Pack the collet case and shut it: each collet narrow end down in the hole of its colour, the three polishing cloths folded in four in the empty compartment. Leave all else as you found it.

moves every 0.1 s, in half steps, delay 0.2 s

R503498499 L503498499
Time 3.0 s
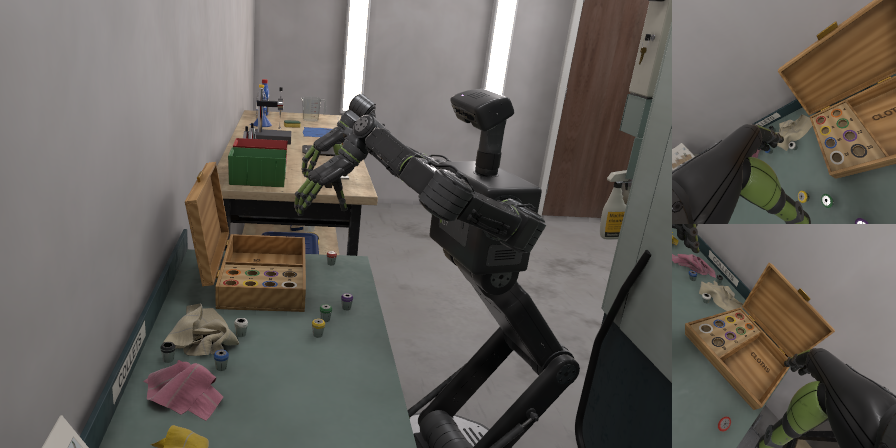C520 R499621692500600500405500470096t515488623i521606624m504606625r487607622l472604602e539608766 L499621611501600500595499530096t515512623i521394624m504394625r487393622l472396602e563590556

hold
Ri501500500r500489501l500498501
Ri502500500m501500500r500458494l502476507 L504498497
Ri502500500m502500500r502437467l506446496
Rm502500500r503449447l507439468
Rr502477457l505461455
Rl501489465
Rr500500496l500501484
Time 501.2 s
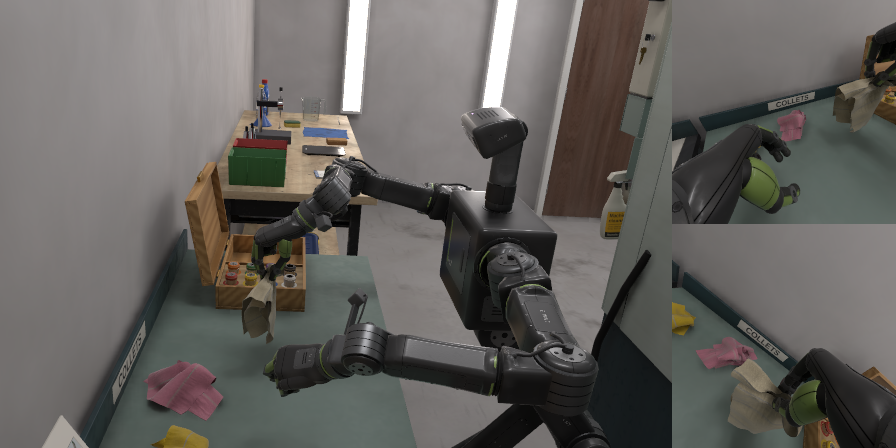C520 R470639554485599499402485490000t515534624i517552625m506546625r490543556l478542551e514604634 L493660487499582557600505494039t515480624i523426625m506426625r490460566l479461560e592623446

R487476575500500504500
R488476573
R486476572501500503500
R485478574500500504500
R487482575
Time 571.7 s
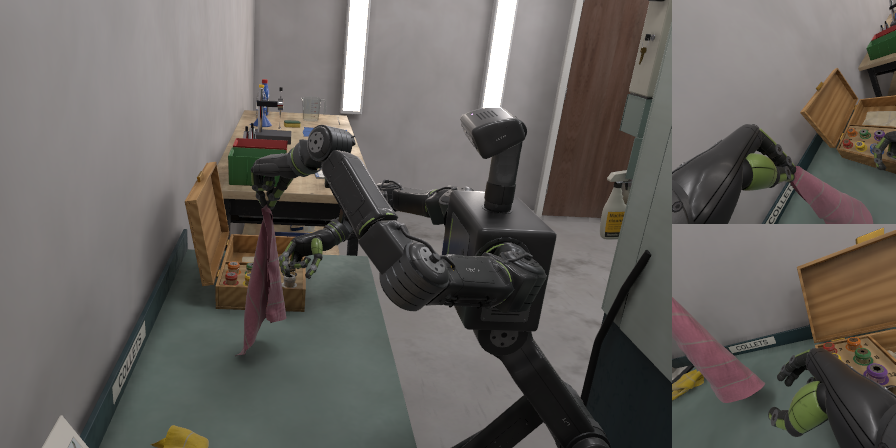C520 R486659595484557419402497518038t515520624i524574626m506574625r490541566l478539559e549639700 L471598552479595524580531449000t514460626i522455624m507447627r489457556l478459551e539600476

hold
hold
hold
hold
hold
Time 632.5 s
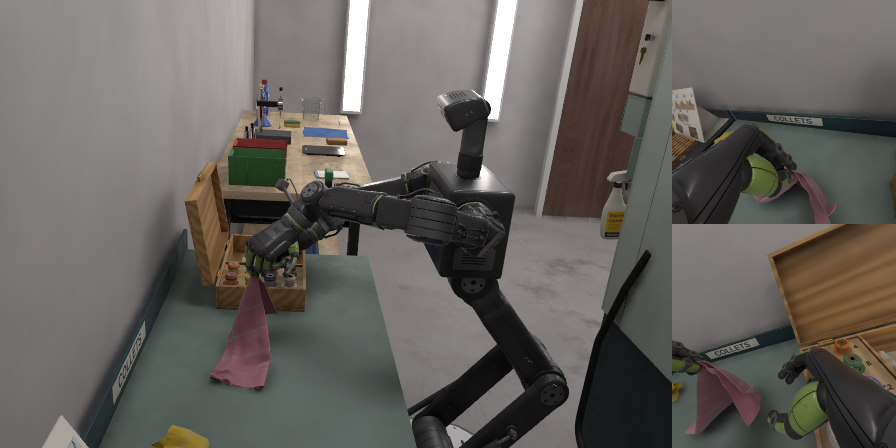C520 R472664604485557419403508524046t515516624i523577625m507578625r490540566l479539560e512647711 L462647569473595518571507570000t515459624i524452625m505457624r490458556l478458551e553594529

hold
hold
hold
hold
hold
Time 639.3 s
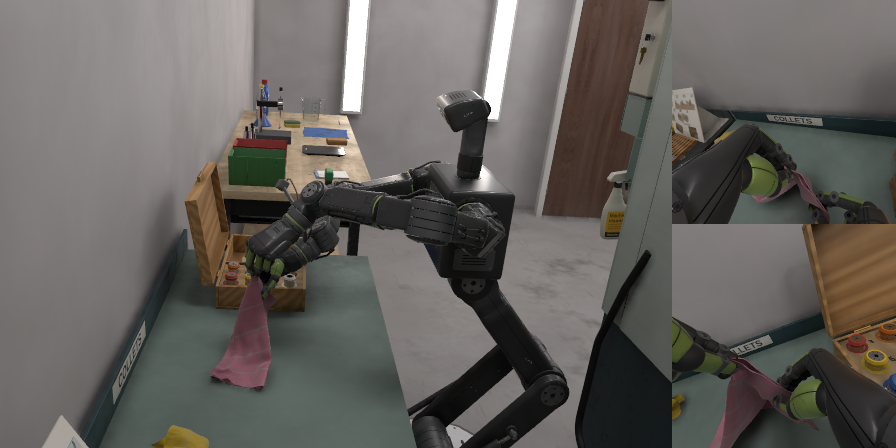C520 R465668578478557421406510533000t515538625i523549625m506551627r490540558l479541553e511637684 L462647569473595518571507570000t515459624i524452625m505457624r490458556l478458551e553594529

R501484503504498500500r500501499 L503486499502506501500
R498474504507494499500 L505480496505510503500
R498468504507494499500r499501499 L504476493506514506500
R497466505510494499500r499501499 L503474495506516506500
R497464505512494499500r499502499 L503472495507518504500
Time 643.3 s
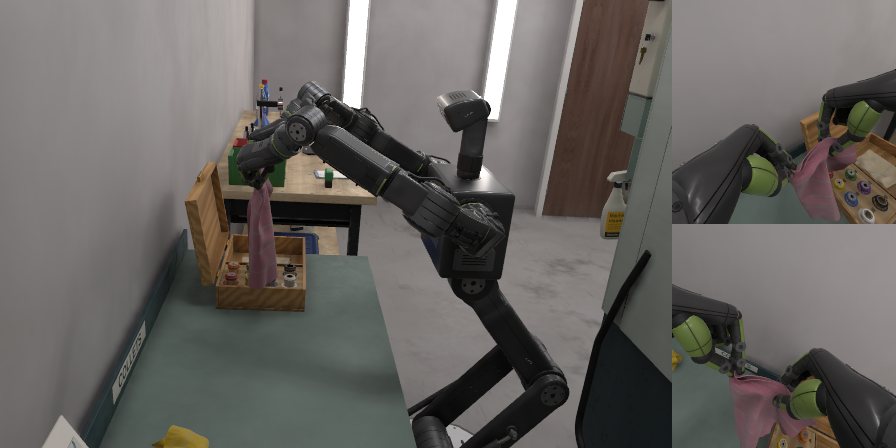C520 R461598597494594466401491491000t515538625i524550625m506550627r489543556l478542551e521582682 L462596577498589545599510486000t515458624i524452625m505457623r490458556l478458551e553590531

hold
hold
hold
hold
hold
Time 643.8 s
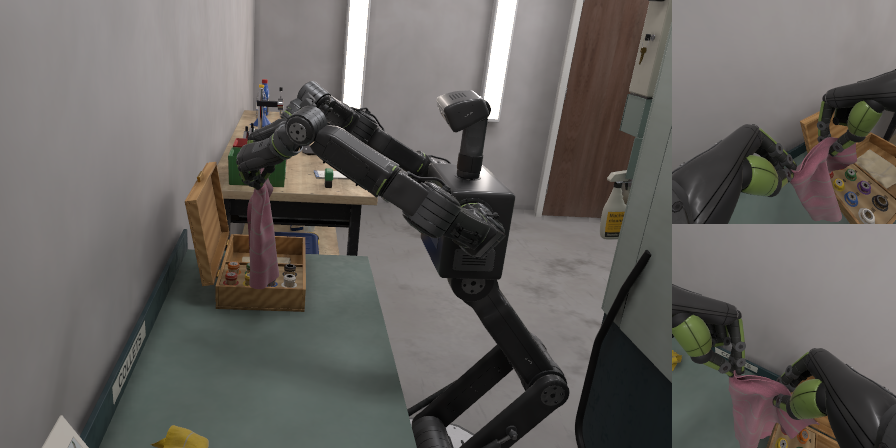C520 R461598597494594466401491491000t515538625i524550625m506550627r489543556l478542551e521582682 L462596577498589545599510486000t515458624i524452625m505457623r490458556l478458551e553590531

hold
hold
hold
hold
hold
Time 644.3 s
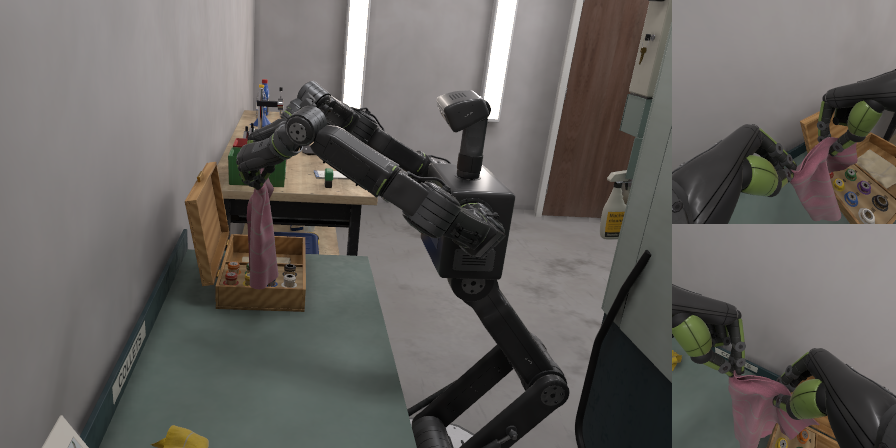C520 R461598598494594466401491491000t515538625i524550625m506550627r489543556l478542551e521582682 L462596577498589545599510486000t515458624i524452625m505457623r490458556l478458551e553590531

hold
hold
hold
hold
hold
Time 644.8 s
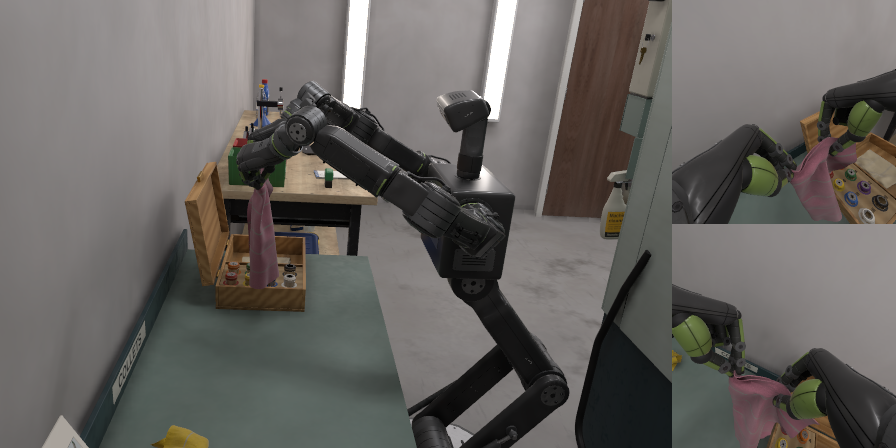C520 R461598598494594466401491491000t515538625i524550625m506550627r489543556l478542551e521582682 L462596577498589545599510486000t515458624i524452625m505457623r490458556l478458551e553590531

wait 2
R501498512502500501500 L501496512500498500500
R498498521504500502500 L498494521503498499500
R496498528504500500500 L496492528504498500500e495490509
R497500530506502501500 L495490529504498500500
R497500530508502502500 L496490532505498498500
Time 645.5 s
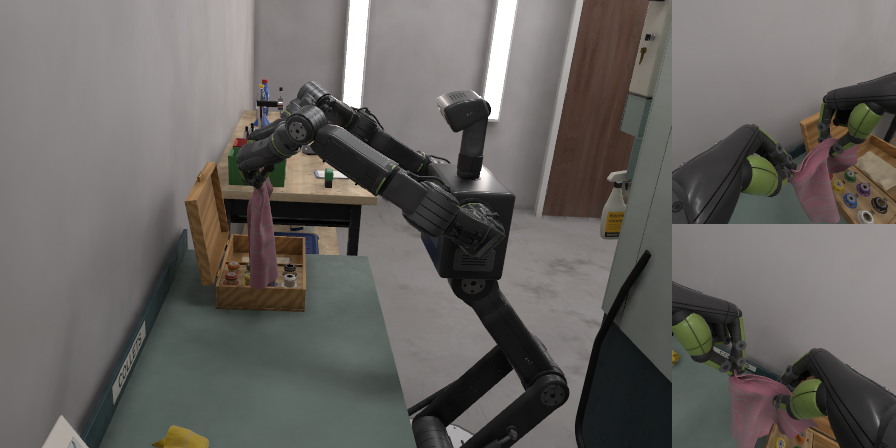C520 R460598599494594467401490491000t515538625i524550625m506550627r489543556l478542551e521582684 L462596579498589546599509487000t515458624i524452625m505457623r490458556l478458551e552589532

R496500532508500502500 L495492534507496499500
R495500534509500500500 L495492538507496499500
R494500540509500500500 L493492542507496499500
R494500545509500500500 L491490545507496499500
R492502548509502500500 L491492550507498499500
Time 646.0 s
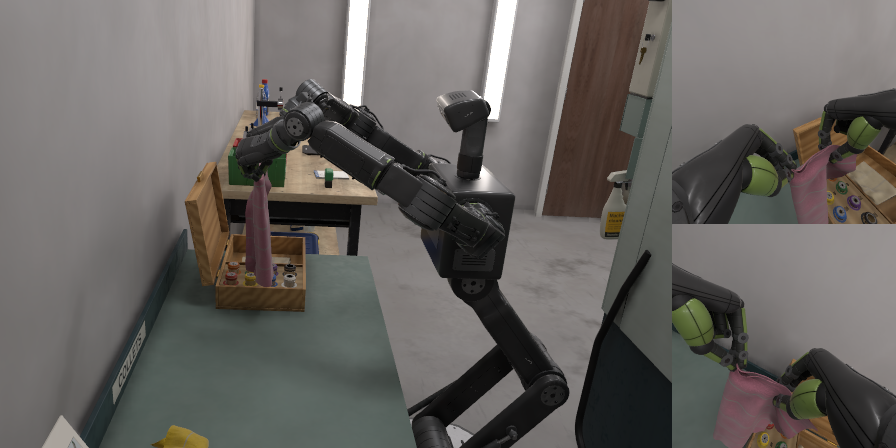C520 R458599609493597475401490491000t515538625i524549625m506550627r489543556l478542551e520581689 L460594589497586552599509491000t515458624i524452625m505457623r490458556l478458551e549587535

R489502553508502502500 L490494556509498500500
R488502560508500502500 L488494560509498500500
R487502566508500502500 L486494568507502499500
R487502570506502501500 L486496572507504499500e469490536
R485502574505502498500 L484498576507504499500e470490538
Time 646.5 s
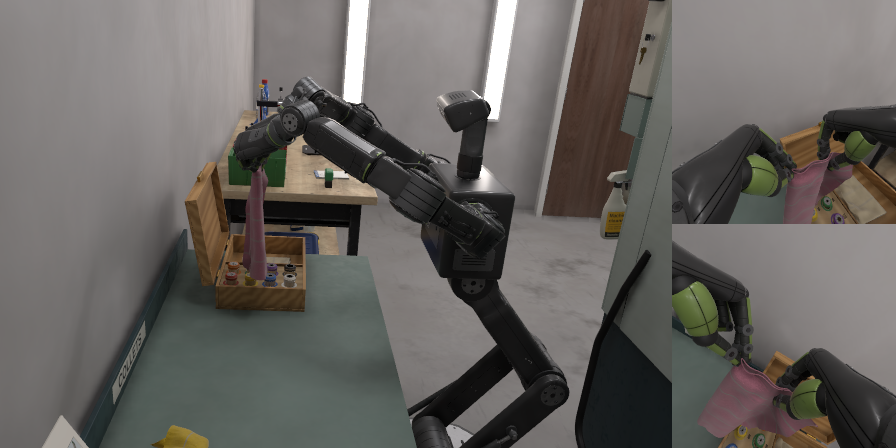C520 R455600623491598483401490490000t515538625i524550625m506550627r489543556l478542551e519581700 L456593603497582558599509494000t515458624i524452625m505457623r490458556l478458551e544585541

R485502578505500498500 L484498576507504499500e468494542
R486502576506500501500 L484500576506504501500e465498543
R485502574506502501500 L484500576506504501500e467500544
R486502572504502500500 L485502574507504499500e468500546
R488504569504502500500 L486502568507504499500
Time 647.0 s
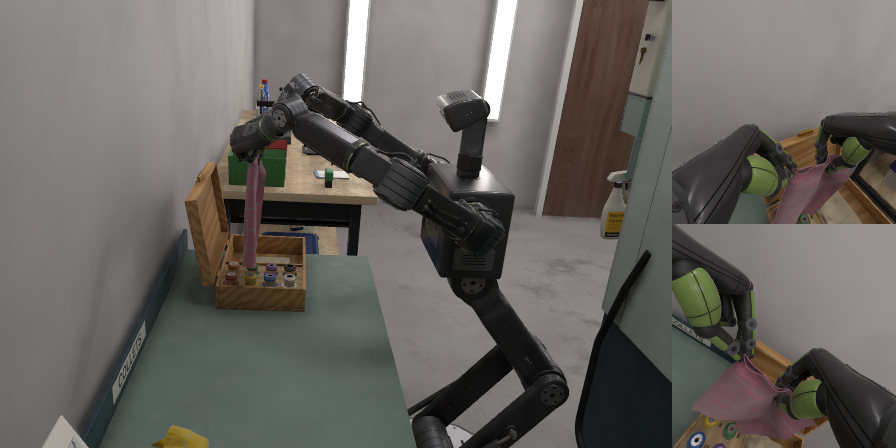C520 R451601641491599488401490491000t515538625i524550625m506551627r489543556l478542551e519582711 L452593621500578562599508490000t515458624i524452625m505457623r490458556l478458551e538583550

R490502565 L489502562
R491502559 L491502559502502501500
R492502553502502501500 L492502553502502501500
R495502547 L494502549
R495500543 L495502543502500501500
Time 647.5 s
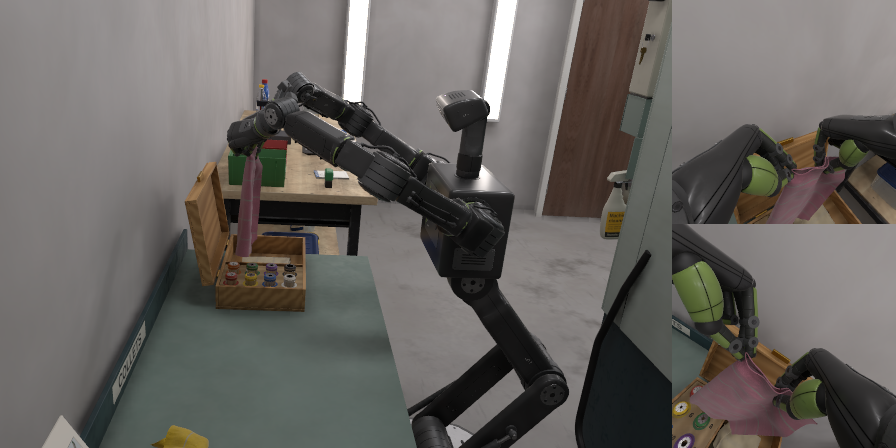C520 R447602661491599491401490492000t515538625i524550625m506551627r489543556l478542551e521585725 L448594641502575566599508487000t515458624i524452625m505457623r490458556l478458551e530583564

R495500538500502500500 L495502538503502499500
R496502537 L496502537
R498502533 L498502533
R497500530 L498500529502500501500
R499500527502502501500 L499502527
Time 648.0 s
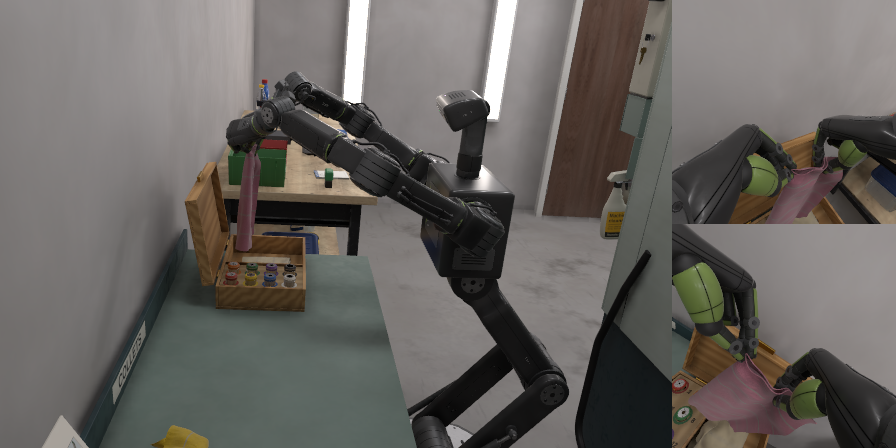C520 R445604673490599492401490494000t515538625i524550625m506551627r489543556l478542551e523587731 L445595653504575566599507486000t515458624i524452625m505457623r490458556l478458551e526584572

R499502522 L498500524502502501500
R501500519 L500500521
R501500512 L501500510
hold
hold
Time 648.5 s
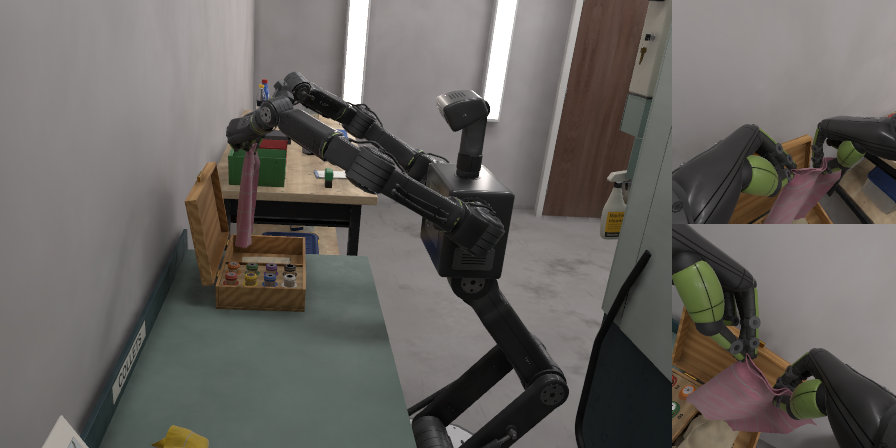C520 R444604680490599493401490495000t515538625i524550625m506551627r489543556l478542551e524588735 L445596660504574567599508485000t515458624i524452625m505457623r490458556l478458551e525585578

hold
R504496497
hold
R505496496 L505498496
hold
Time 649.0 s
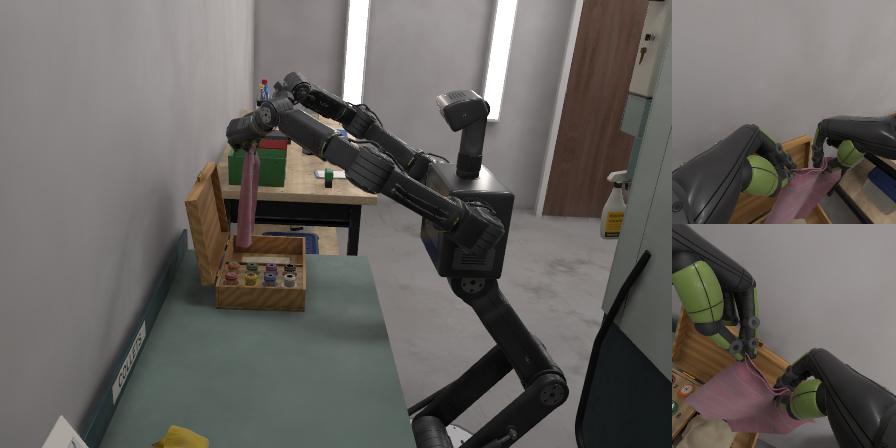C520 R444604680490599493401490495000t515538625i524550625m506551627r489543556l478542551e524588735 L444596660504574567599508485000t515458624i524452625m505457623r490458556l478458551e525585577

R505496496
hold
hold
hold
hold
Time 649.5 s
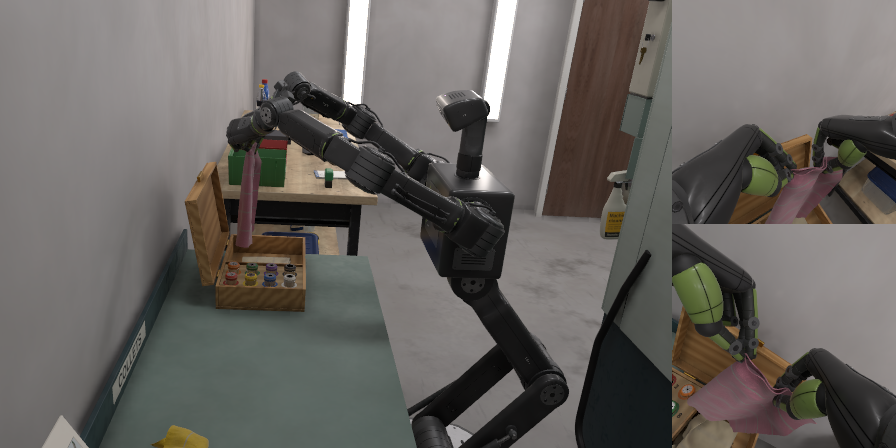C520 R444604679490599493401490495000t515538625i524550625m506551627r489543556l478542551e524588735 L445596659504574567599508485000t515458624i524452625m505457623r490458556l478458551e525585577

hold
hold
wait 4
R503498499498500499500 L503500499497500501500
R503500504494500499500 L504504502496498500500
R503500506491500500500 L505506503495498502500
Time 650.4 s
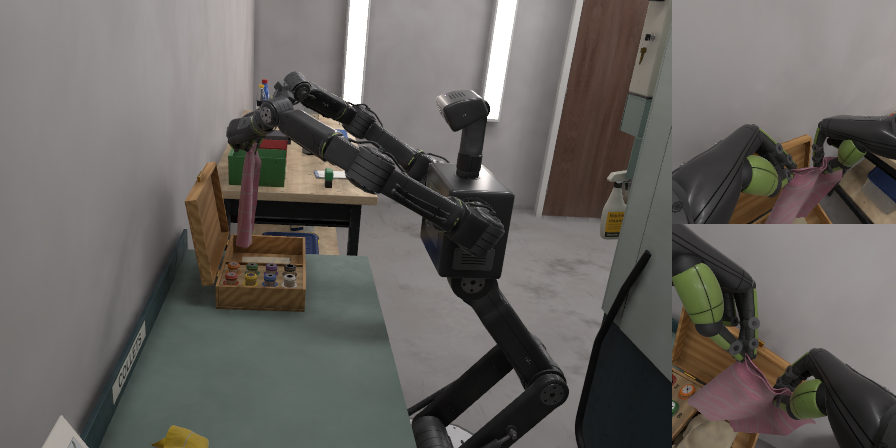C520 R444604679490599492401490495000t515538625i524550625m506551627r489543556l478542551e524588735 L445596659504574567599508485000t515458624i524452625m505457623r490458556l478458551e525584577

R503502506491500500500 L505508503492498502500
R503504506491500500500 L503510504490498501500
R502508505491500500500 L503514504489498503500
R499514506489500499500 L503520504489496503500
R500520504489500499500 L501524503490498501500
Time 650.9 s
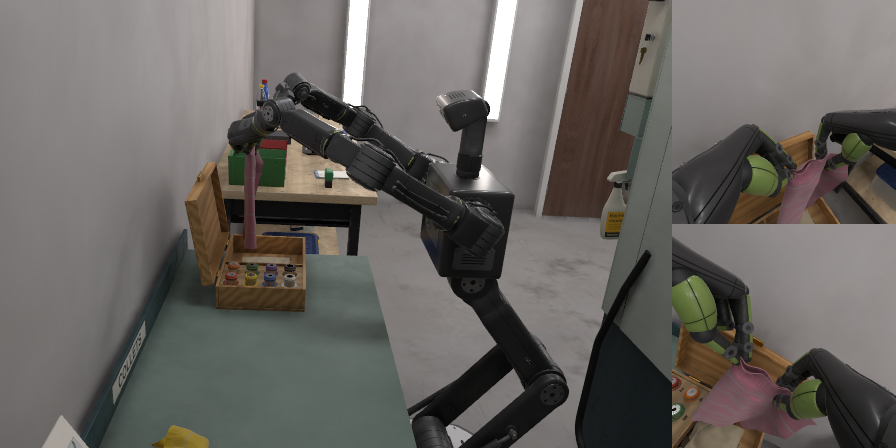C520 R444605681491598484401490496000t515538625i524549625m506551627r489543556l478542551e525591739 L445599661502579561599508486000t515458624i524452625m505457623r490458556l478458551e525583579

R499526502493500501500 L500530500495498502500
R496530500 L496534498497500501500e497506501
R496534495498500499500 L496534495497500501500e495508502
R497532496 L496532495
R496530498 L497530496
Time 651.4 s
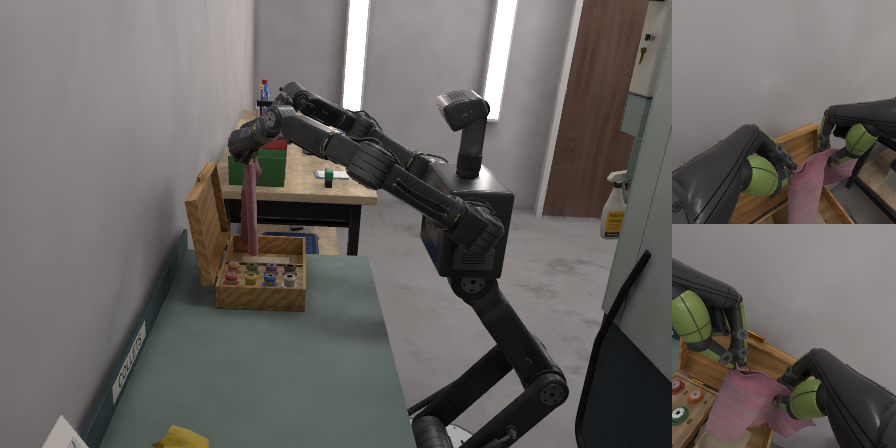C520 R443613682491597478401490496000t515538625i524549625m506551627r489543556l478542551e525596742 L443608661500583556599509487000t515458624i524452625m505457623r490458556l478458551e525583580

R498524499499500502500 L499524497
R501514498 L501512498
L503502499
hold
hold
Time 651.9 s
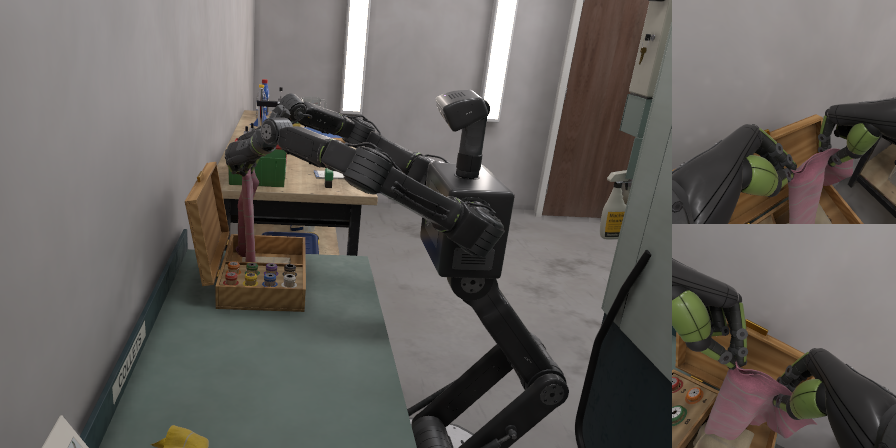C520 R442620682491597477401490496000t515538625i524549625m506551627r489543556l478542551e525599744 L442614661500583556599509487000t515458624i524452625m505457623r490458556l478458551e524586579

hold
hold
L504498497
hold
hold
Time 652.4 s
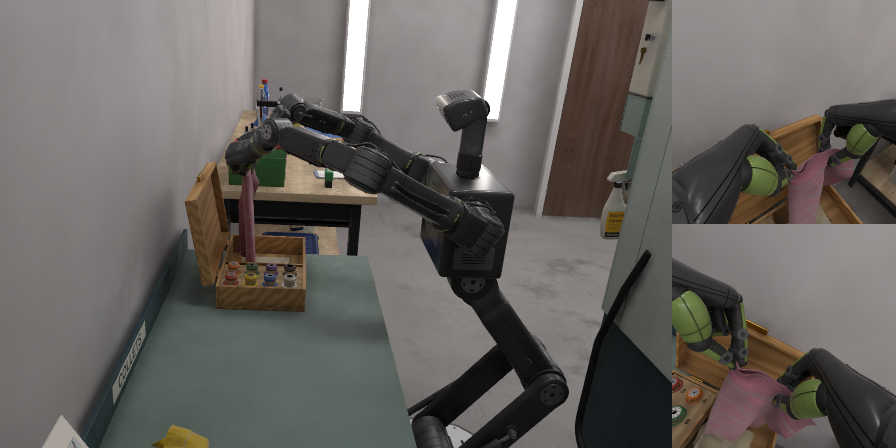C520 R442619682491597477401490496000t515538625i524549625m506551627r489543556l478542551e525599744 L442614661500583556599509487000t515458624i524452625m505457623r490458556l478458551e524586579

hold
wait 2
R503496499503502499500 L502496501
R501496503504506500500 L503494504504500500500
R502496505507510499500 L503492506507500499500
R504496505509510500500 L502490505508500498500
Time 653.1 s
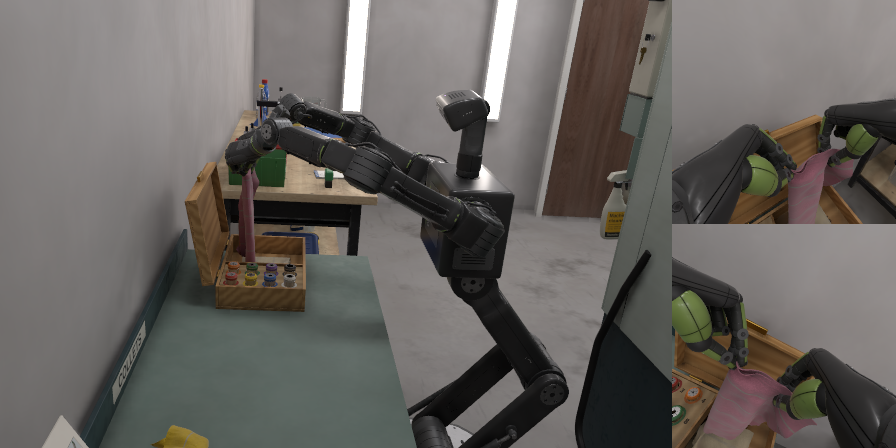C520 R441619682491597479401490499000t515538625i524549625m506551627r489543556l478542551e525599743 L442614662500582557599509487000t515458624i524452625m505457623r490458556l478458551e524586579

R503494506509510500500 L502490508508500498500
R502494508509510500500 L501490510510500499500
R502494508509512500500 L501492510509500500500
R503496506509510500500 L502492508509500500500
R503496504507508499500 L503492506507500499500
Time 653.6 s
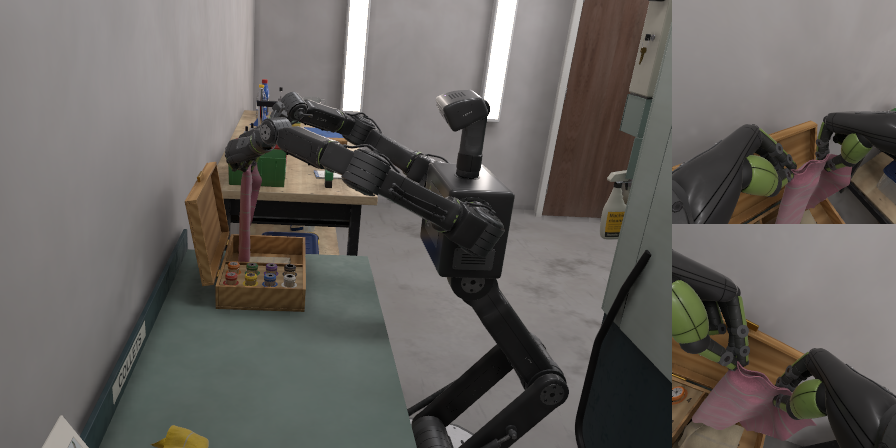C520 R441619685489599487401490507000t515538625i524549625m506551627r489543556l478542551e524596742 L442612665501578562599508488000t515458624i524452625m505457623r490458556l478458551e523587580

R503496504507508499500 L503492504505500498500
hold
L503496499502500501500
hold
L504498497
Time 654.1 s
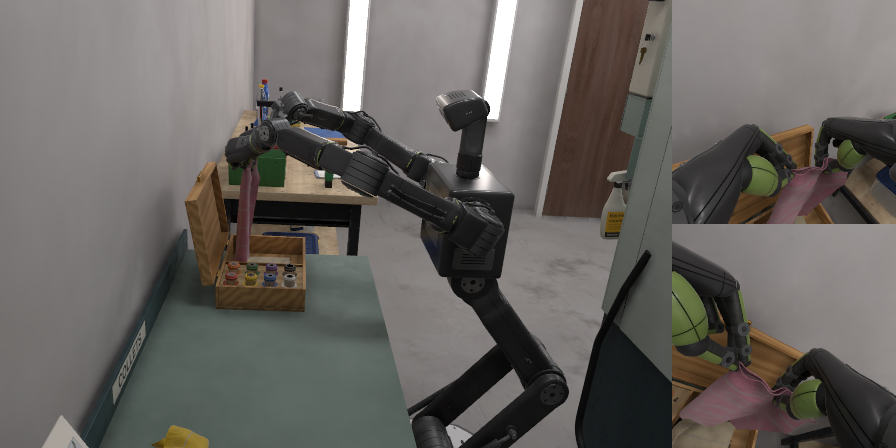C520 R441618687489599493401490513000t515538625i524549625m506551627r489543556l478542551e524594740 L442611667502575566599508488000t515458624i524452625m505457623r490458556l478458551e522588580

hold
hold
hold
hold
hold
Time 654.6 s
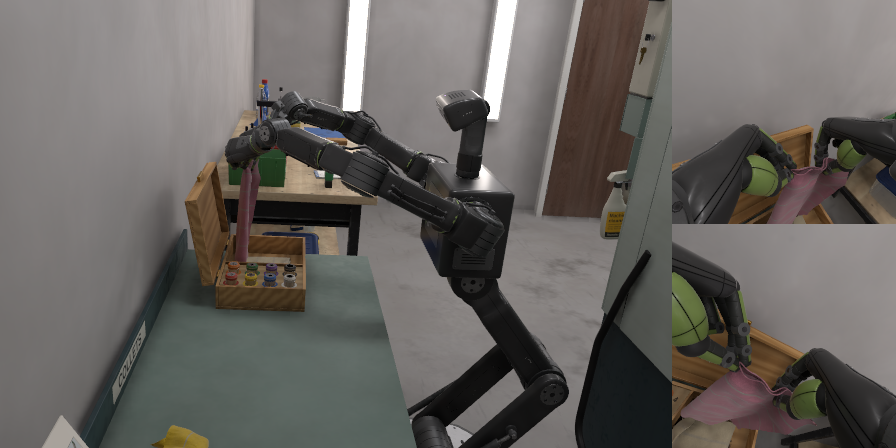C520 R441618687489599493401490512000t515538625i524549625m506551627r489543556l478542551e524594740 L442611666501575566599508489000t515458624i524452625m505457623r490458556l478458551e522588580

hold
hold
hold
hold
hold
